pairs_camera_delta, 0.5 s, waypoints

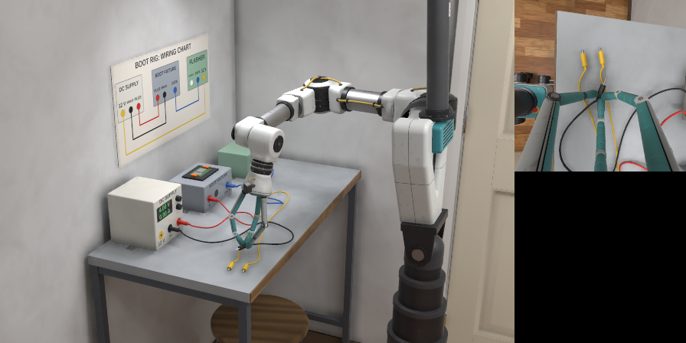R -32 198 1935, -20 96 17, -63 -26 73, 5, tips 0 -12 198, 4 6 197, -6 5 197. Base. Camera 914, -1 -93 -36

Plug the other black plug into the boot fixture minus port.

position x=+1 y=-22 z=+0 rotation rx=+0.3 ry=+1.2 rz=+1.7 grip=-5 thumb thumb_x=+0 thumb_y=+13 thumb_z=-4 index index_x=-9 index_y=-9 index_z=-5 middle middle_x=+9 middle_y=-7 middle_z=-4 | base forward=-1 left=+1 turn_left=+0.0
